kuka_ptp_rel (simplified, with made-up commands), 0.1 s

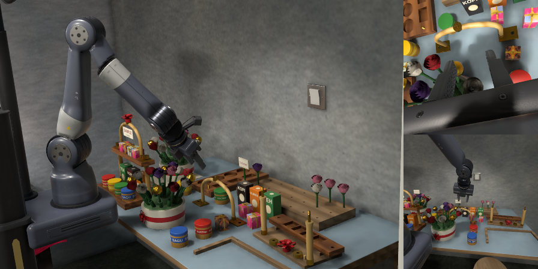R joints 47 21 115 58 39 86, 405 -198 1041, 59 15 -79, 8 -99 -13, 44. Torso joints 575. Base. Camera -514 -1550 1557, 56 79 -25, 81 -59 -7

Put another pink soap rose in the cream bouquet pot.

PTP_REL {A1 -1.49, A2 2.75, A3 -3.17, A4 0.33, A5 -1.40, A6 1.22}
